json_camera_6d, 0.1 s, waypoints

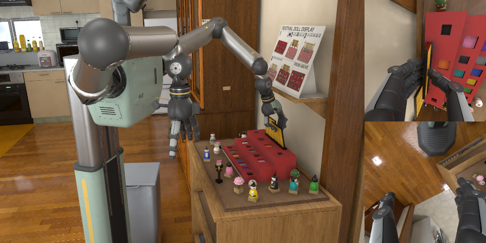R -1 68 968, 4 95 30, 36 -29 89, 126, tips 0 -75 145, 23 74 147, 0 74 147, -23 74 147. L 453 29 1524, 37 85 36, -92 39 2, 1, tips 0 12 145, 23 -9 146, 0 -7 147, -23 -7 148. Base. Camera 727, -4 -95 -30
{"right": {"position": [-0.001, 0.068, 0.968], "rotation": [-0.932, -0.076, 0.353, 0.359, -0.295, 0.885], "gripper": 0.126, "thumb": [0.000, -0.075, 0.145], "index": [0.023, 0.074, 0.147], "middle": [0.000, 0.074, 0.147], "ring": [-0.023, 0.074, 0.147]}, "left": {"position": [0.453, 0.029, 1.524], "rotation": [0.125, 0.339, -0.932, -0.919, 0.394, 0.020], "gripper": 0.001, "thumb": [0.000, 0.012, 0.145], "index": [0.023, -0.009, 0.146], "middle": [0.000, -0.007, 0.147], "ring": [-0.023, -0.007, 0.148]}, "base": [0.000, 0.000, 0.000]}

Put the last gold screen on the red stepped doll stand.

{"right": {"position": [-0.001, 0.068, 0.967], "rotation": [-0.932, -0.075, 0.353, 0.359, -0.296, 0.885], "gripper": 0.126, "thumb": [0.000, -0.075, 0.145], "index": [0.023, 0.074, 0.147], "middle": [0.000, 0.074, 0.147], "ring": [-0.023, 0.074, 0.147]}, "left": {"position": [0.452, 0.032, 1.528], "rotation": [0.121, 0.317, -0.941, -0.918, 0.397, 0.016], "gripper": 0.000, "thumb": [0.000, 0.003, 0.141], "index": [0.023, -0.005, 0.145], "middle": [0.000, -0.001, 0.145], "ring": [-0.023, -0.002, 0.146]}, "base": [0.000, 0.000, 0.000]}
